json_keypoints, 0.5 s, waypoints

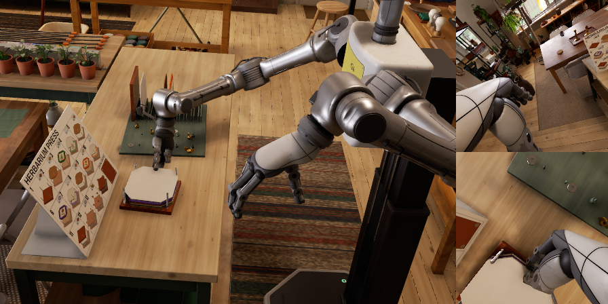R 693 -101 58, 7 82 -56, -5 -56 -83, 0, tips 17 43 134, 25 59 136, 7 59 136, -11 47 60. L 403 615 513, 0 -1 -100, -97 -26 0, 104, tips 9 10 133, 25 -112 135, 6 -113 135, -11 -113 131. Base. Camera 507 1358 1107, -3 -83 -55, -100 0 6
{"right": {"points": [684.3, -200.2, 125.3, 693.2, -95.6, 66.2, 692.2, -106.8, 49.7], "thumb": [17.3, 43.2, 134.1], "index": [25.4, 58.8, 136.1], "middle": [7.2, 59.1, 136.1], "ring": [-11.0, 46.9, 60.1]}, "left": {"points": [403.2, 615.3, 633.2, 343.3, 598.6, 513.4, 462.7, 630.9, 513.1], "thumb": [8.8, 9.9, 133.1], "index": [24.9, -112.4, 134.9], "middle": [6.5, -112.6, 135.3], "ring": [-11.4, -113.2, 131.3]}, "base": [0.0, 0.0, 0.000]}

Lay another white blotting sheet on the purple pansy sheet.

{"right": {"points": [683.1, -207.5, 126.4, 692.3, -102.9, 67.4, 691.1, -115.2, 49.3], "thumb": [17.3, 42.1, 134.2], "index": [25.5, 60.0, 136.2], "middle": [7.1, 60.2, 136.1], "ring": [-10.9, 46.3, 60.2]}, "left": {"points": [403.1, 615.4, 633.2, 343.3, 598.7, 513.4, 462.7, 631.0, 513.1]}, "base": [0.2, 0.0, 0.000]}
